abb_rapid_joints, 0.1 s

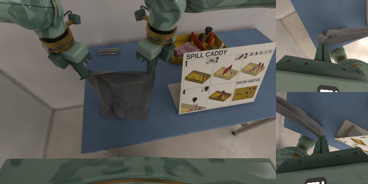R joints 109 24 -99 110 -109 94 9, 397 -44 291, 5 7 -100, 74 -67 -1, 2. L joints 121 47 -115 124 125 -85 -108, 388 182 280, 7 -5 -100, -43 -90 2, 2. Torso joints 423. Base. Head 0 57. Camera 110 0 597, 54 0 -84, 0 -100 0
T_ROB_R: MoveAbsJ [109.0,23.7,-98.9,110.3,-108.5,94.0,9.4], vmax, fine, tool0;
T_ROB_R: g_MoveTo 1.6;
T_ROB_L: MoveAbsJ [121.1,46.5,-115.4,123.8,124.7,-85.4,-108.5], vmax, fine, tool0;
T_ROB_L: g_MoveTo 2.4;
Set_torso [423.0];
Set_base [0.0,0.0,0.0];
Set_head [-0.1,57.2];

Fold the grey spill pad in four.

T_ROB_R: MoveAbsJ [107.6,22.7,-100.5,106.9,-110.5,92.1,7.9], vmax, fine, tool0;
T_ROB_R: g_MoveTo 0.0;
T_ROB_L: MoveAbsJ [118.3,45.5,-115.9,120.6,120.6,-83.6,-110.4], vmax, fine, tool0;
T_ROB_L: g_MoveTo 1.8;
Set_torso [421.8];
